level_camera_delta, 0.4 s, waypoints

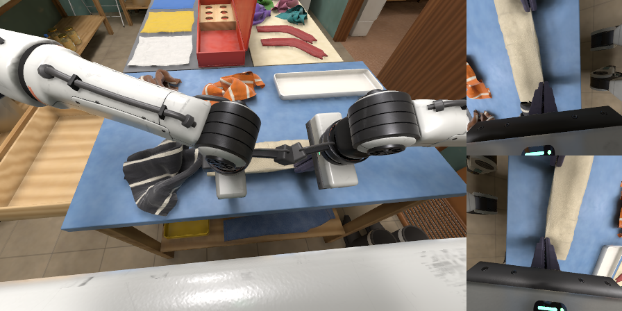R 167 413 244, -3 94 33, -9 -33 94, 2. L -12 413 226, -3 94 33, 9 33 -94, 2. Base. Head -5 56. Camera 1251, 0 83 56, 100 0 0

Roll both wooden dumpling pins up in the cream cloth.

R500507496501500500499 L500508496502500500498 B500500500
